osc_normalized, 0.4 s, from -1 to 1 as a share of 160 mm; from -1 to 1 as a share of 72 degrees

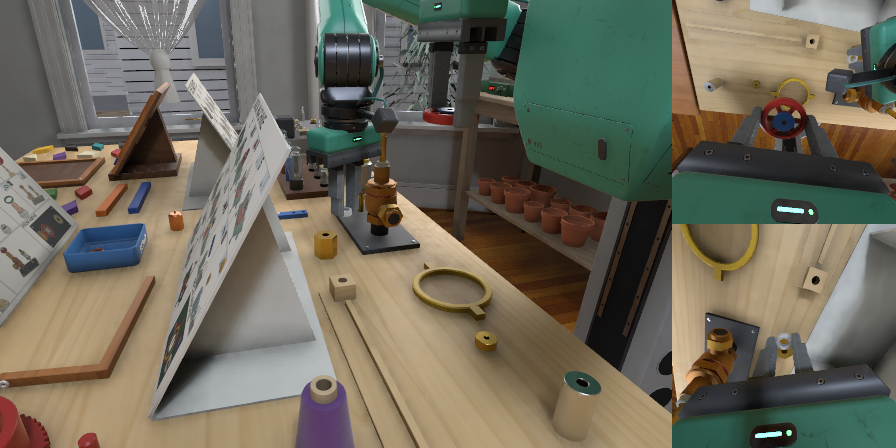R 472 -22 112, 0 0 -100, 85 52 0, 21. L 382 118 271, -1 0 -100, 0 -100 0, 59. Base. Camera 607 578 344, -18 -90 -40, -98 20 0

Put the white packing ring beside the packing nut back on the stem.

[-0.228, -0.265, 0.564, 0.000, 0.000, 0.000, 0.99, 0.000, 0.000, 0.000, 0.000, 0.000, 0.000, 0.11, 0.000, 0.000, 0.000]
